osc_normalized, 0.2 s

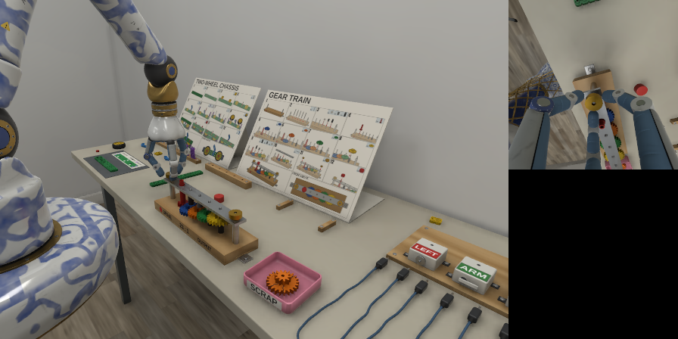R 426 164 100, 0 0 -100, 69 -73 0, 33, tips 0 -24 146, 21 12 146, -21 12 147. Base. Camera 65 -557 415, 62 69 -37, 74 -67 1

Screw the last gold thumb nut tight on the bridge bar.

[0.001, 0.000, -0.002, -0.004, 0.012, 0.658, 0.54, 0.000, 0.000, 0.000, 0.000, 0.000, 0.000, 0.000, 0.000, 0.000, 0.000, 0.000, 0.000]
